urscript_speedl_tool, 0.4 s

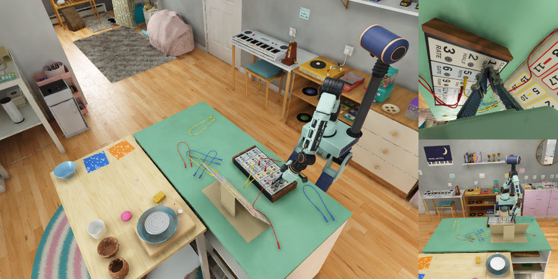R 300 1258 941, -42 90 13, -31 0 -95, 8. Base. Camera 1342, -4 68 73, 100 6 0

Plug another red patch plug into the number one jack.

speedl(in_tool([0.003, -0.001, 0.014, 0.00, 0.36, 0.00]), a=5)
rq_move(255)
set_base([0.000, 0.000, 0.000])
